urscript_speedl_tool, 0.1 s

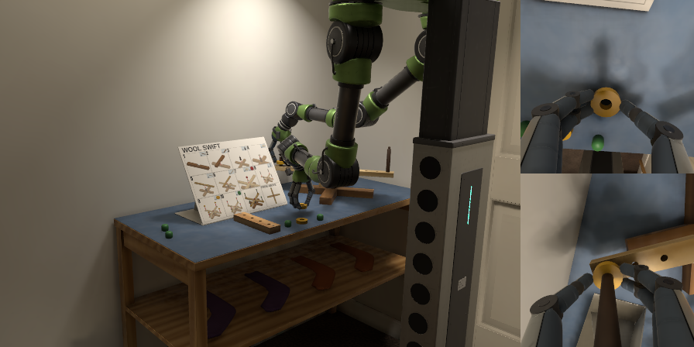R 95 408 2155, 0 100 0, 90 0 -43, 37, tips 0 -28 146, 12 26 147, -12 26 146. L 164 511 1796, 0 100 0, 76 0 65, 34, tips 0 25 145, 12 -26 147, -12 -26 147. Base. Camera 1351, 0 21 98, 100 0 0

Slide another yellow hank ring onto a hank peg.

speedl(in_tool([0.001, 0.001, -0.145, 0.00, 0.00, 0.00]), a=5) # right
rq_move(168) # right
set_thumb([0.000, -0.010, -0.006]) # right
set_index([0.000, 0.013, 0.001]) # right
set_middle([0.000, 0.014, 0.001]) # right
speedl(in_tool([0.000, 0.000, 0.000, 0.00, 0.00, 0.00]), a=5) # left
rq_move(216) # left
set_thumb([0.000, 0.000, 0.000]) # left
set_index([0.000, 0.000, 0.000]) # left
set_middle([0.000, 0.000, 0.000]) # left
set_base([0.000, 0.000, 0.00])
